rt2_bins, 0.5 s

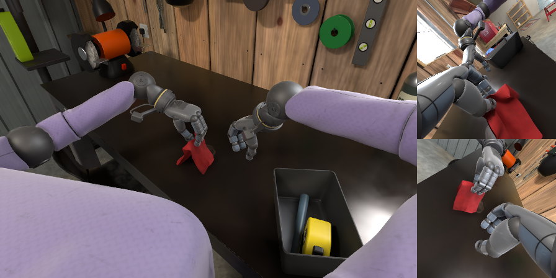R 554 -194 979, 0 -1 -100, 73 68 0, 28, tips 17 18 106, 26 62 106, 7 62 106. L 572 -69 982, -4 -37 -93, 13 92 -37, 0, tips 17 -24 105, 26 -40 106, 7 -40 106. Camera 59 -247 1382, 77 22 -59, 25 -97 -4

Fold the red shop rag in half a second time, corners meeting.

0 128 128 128 128 128 128 168 128 128 128 128 128 128 128 128 128 136 118 143 102 131 128 255 128 128 128 128 128 128 128 128 128
